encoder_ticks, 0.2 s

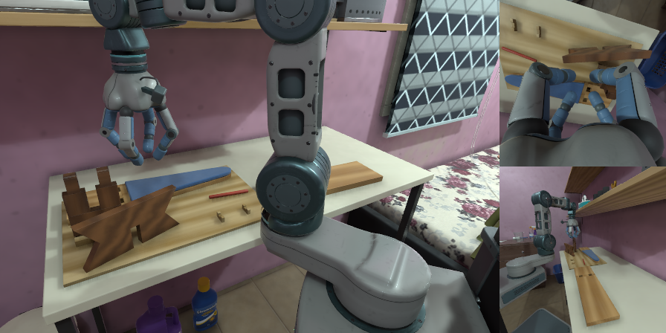R joints 18 -15 -3 101 0 82 -18, 528 -64 194, -1 0 -100, 96 27 -1, 39, tips 0 -29 155, 29 0 154, 0 29 154, -28 0 154. Torso joints 489. Base. Camera 173 399 447, 24 -86 -45, -96 -29 3
2249,1877,2019,3202,2045,2976,1845,39,0,-29,155,29,0,154,0,29,154,-28,0,154,489,0,0,2048

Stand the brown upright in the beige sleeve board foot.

2184,1898,2132,3065,2078,2996,1942,52,0,-36,157,36,0,157,0,35,157,-35,0,158,489,0,0,2048
